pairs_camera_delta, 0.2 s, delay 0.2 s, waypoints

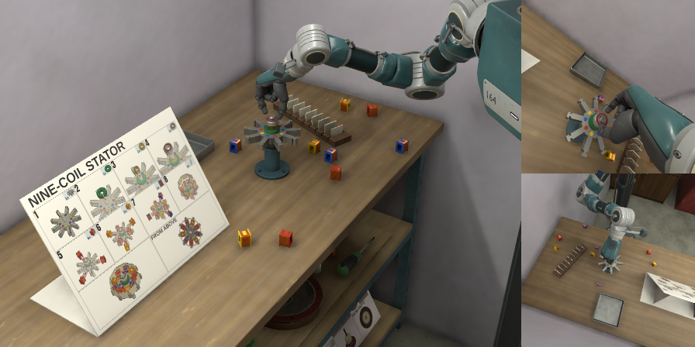R 28 -149 1826, 2 83 55, -79 -33 52, 15, tips 15 26 124, 15 68 126, 6 43 73, -10 40 65, -21 39 59. Base. Camera 1858, -1 -83 -55

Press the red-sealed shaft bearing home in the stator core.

position x=+0 y=+2 z=+1 rotation rx=+0.9 ry=+0.1 rz=-0.2 grip=-6 thumb thumb_x=+0 thumb_y=+4 thumb_z=-1 index index_x=+1 index_y=-6 index_z=-1 middle middle_x=+0 middle_y=+1 middle_z=+1 ring ring_x=+0 ring_y=+0 ring_z=+1 little little_x=+0 little_y=+0 little_z=+1 | base forward=+0 left=+0 turn_left=+0.0
